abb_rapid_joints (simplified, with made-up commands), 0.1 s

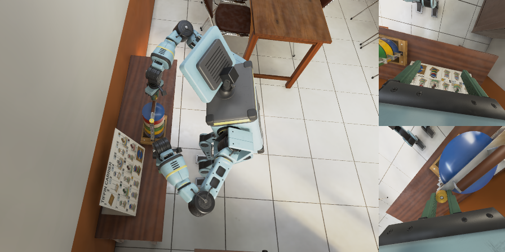R joints 143 24 -113 102 115 -76 102, 469 -91 278, 0 -1 -100, 54 84 -1, 25. L joints 129 69 -94 125 101 -95 57, 391 310 269, -1 -1 -100, 0 100 -1, 100. Torso joints 431. Base. Camera 353 791 1586, -7 -47 -88, -99 -4 10
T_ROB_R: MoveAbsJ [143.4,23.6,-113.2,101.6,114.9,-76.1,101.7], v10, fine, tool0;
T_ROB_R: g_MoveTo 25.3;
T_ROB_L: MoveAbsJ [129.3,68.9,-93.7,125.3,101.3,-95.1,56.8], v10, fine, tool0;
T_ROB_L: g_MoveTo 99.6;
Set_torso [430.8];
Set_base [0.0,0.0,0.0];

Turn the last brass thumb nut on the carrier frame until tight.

T_ROB_R: MoveAbsJ [145.9,22.5,-116.2,101.8,116.9,-73.8,128.3], v150, fine, tool0;
T_ROB_R: g_MoveTo 17.3;
T_ROB_L: MoveAbsJ [129.3,69.0,-93.7,125.3,101.3,-95.1,56.7], v10, fine, tool0;
Set_base [0.0,0.1,0.0];
